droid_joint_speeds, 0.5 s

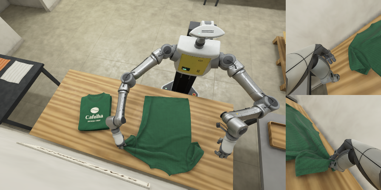R joints 62 53 -54 55 105 -42 -35, 847 -383 52, 20 14 -97, 79 56 25, 0, tips 17 41 135, 26 55 136, 3 53 135, -11 50 131. L joints 66 60 -49 107 61 -86 58, 702 256 203, -9 0 -100, -100 -2 9, 45, tips 14 -20 134, 25 -81 135, 6 -82 135, -12 -82 131. Torso joints 641. Base. Camera 939 -128 1220, -42 -18 -89, -28 96 -6

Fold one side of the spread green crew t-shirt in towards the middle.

[-0.09, -0.04, 0.21, -0.16, 0.11, 0.13, -0.23, 1.00, 0.000, 0.000, 0.000, 0.000, 0.000, 0.000, 0.000, 0.000, 0.000, 0.000, 0.000, 0.000, 0.00, 0.00, 0.00, 0.00, 0.00, 0.00, 0.00, 0.57, 0.000, 0.000, 0.000, 0.000, 0.000, 0.000, 0.000, 0.000, 0.000, 0.000, 0.000, 0.000, 0.000, 0.000, 0.000, 0.000]
